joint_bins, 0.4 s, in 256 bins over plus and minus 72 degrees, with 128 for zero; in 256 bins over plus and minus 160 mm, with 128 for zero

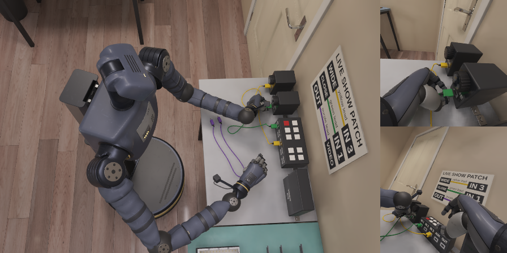R joints 52 31 -71 87 -22 18 93, 564 64 992, 14 79 -60, 40 51 77, 13, tips 15 27 124, 15 67 125, 6 43 74, -10 41 66, -22 39 59. L joints 15 13 -10 89 -37 -90 139, 568 401 840, 67 28 -69, 45 -89 8, 6, tips 12 -31 124, 16 -59 126, 6 -45 63, -10 -42 57, -22 -41 51. Torso joints 735. Base. Camera 388 -413 2322, -9 37 -93, 95 31 3

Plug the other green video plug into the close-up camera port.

128 128 128 128 128 128 128 35 128 128 128 128 128 128 128 128 128 128 128 128 128 128 128 130 127 129 125 129 128 128 0 128 128 128 128 128 128 128 128 128 128 128 128 128 128 128 128 128 128 128
